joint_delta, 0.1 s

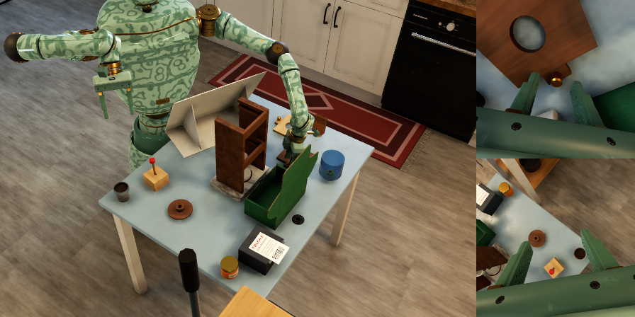R joints 141 47 -104 112 -121 102 -140, 528 -220 451, 53 -7 -84, -14 -99 0, 67. L joints 90 43 -113 54 131 -72 102, 577 391 40, -2 -14 -99, 97 -23 1, 44. Torso joints 270. Base. Camera 1701 -325 1402, -64 28 -72, 39 92 1

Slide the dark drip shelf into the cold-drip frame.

L482489505484496513490500 B500500500
